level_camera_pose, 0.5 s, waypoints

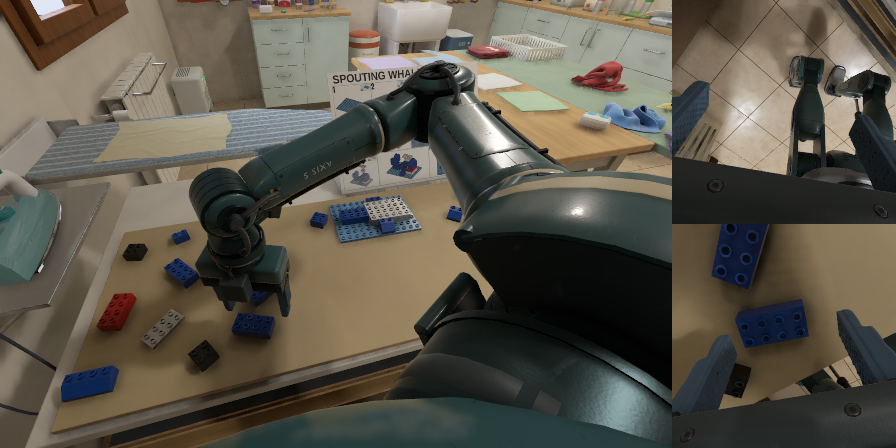R -124 416 264, 0 100 1, 99 0 -11, 79. L -391 187 -91, 0 100 0, 71 0 71, 110. Base. Head -45 43. Camera 1312, 0 68 74, 100 0 0
R469604316500600501599500489079 L402547227500600500571500571110 B500500500 E500500

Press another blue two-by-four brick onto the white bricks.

R466604313500600501599500487079
